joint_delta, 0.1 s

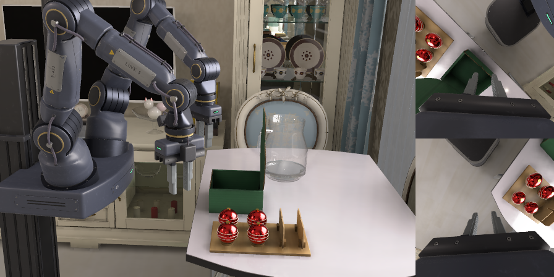R joints -3 17 -18 103 -17 57 40, 422 -330 950, 0 0 -100, 70 71 0, 30. L joints -37 33 -10 100 -15 58 82, 421 40 950, 0 1 -100, -71 71 1, 30. Torso joints 486. Base. Camera 657 -1438 1413, -15 95 -29, 99 15 1

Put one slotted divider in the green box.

R499499500501499500501500 L500499500501500500500500 B530461529
